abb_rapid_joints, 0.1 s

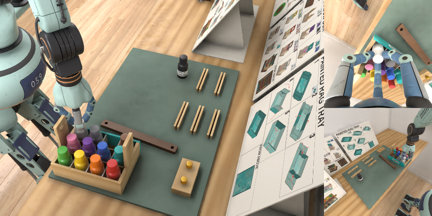R joints 32 20 126 10 27 -42, 311 -204 106, 0 0 -100, 100 4 0, 20, tips 0 -18 146, 15 10 146, -16 9 146. Torso joints 270. Base. Camera 676 -772 821, -17 68 -72, 97 26 2
MoveAbsJ [31.6,20.2,126.2,9.6,26.8,-42.1], vmax, fine, tool0;
g_MoveTo 20.1;
Set_thumb [0.0,-18.0,145.6];
Set_index [15.5,9.7,145.5];
Set_middle [-15.7,8.6,145.6];
Set_torso [269.5];
Set_base [0.0,0.0,0.0];

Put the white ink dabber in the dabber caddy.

MoveAbsJ [31.5,21.6,126.3,10.2,25.1,-42.7], vmax, fine, tool0;
g_MoveTo 5.9;
Set_thumb [0.0,-15.0,144.6];
Set_index [11.5,7.7,144.5];
Set_middle [-11.7,6.6,144.6];
Set_base [0.1,0.1,0.0];
